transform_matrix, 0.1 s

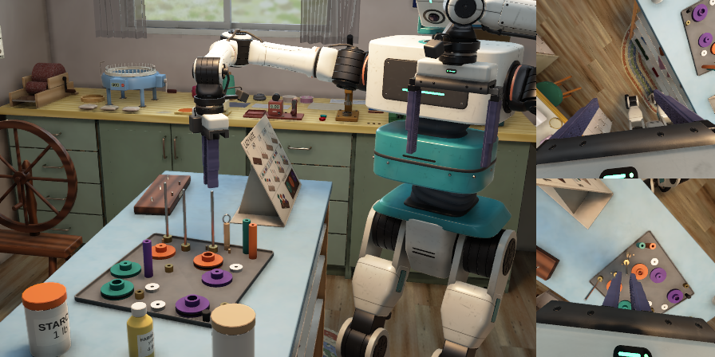R 439 -386 941, 0 0 -100, 51 86 0, 18. L 410 161 1101, 0 0 -100, 0 -100 0, 128. Base. Camera 1489 536 1419, -77 -55 -32, -59 81 1
right matrix: -0.858 0.513 0.001 0.439 0.513 0.858 -0.004 -0.386 -0.003 -0.002 -1.000 0.941; gripper: 0.018
left matrix: 1.000 0.001 0.000 0.410 0.001 -1.000 -0.001 0.161 0.000 0.001 -1.000 1.101; gripper: 0.128
base: 0.000 0.000 0.000

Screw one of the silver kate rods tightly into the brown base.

right matrix: -0.858 0.513 0.002 0.439 0.513 0.858 -0.004 -0.386 -0.003 -0.002 -1.000 0.933
base: 0.000 0.000 0.001
